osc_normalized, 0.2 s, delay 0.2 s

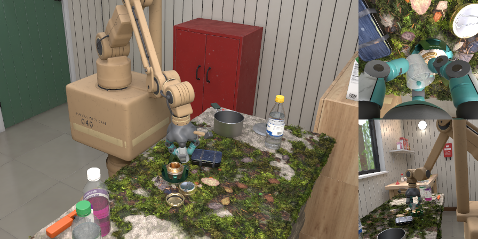R 275 514 885, -7 4 -100, 89 -46 -8, 36, tips 0 -27 119, 24 14 119, -26 15 119. Camera 1204 1071 1550, -76 -47 -45, -54 84 2

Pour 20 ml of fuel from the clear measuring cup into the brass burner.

[0.000, 0.000, 0.000, 0.000, 0.000, 0.000, 0.68, 0.000, 0.000, 0.000, 0.000, 0.000, 0.000, 0.000, 0.000, 0.000]
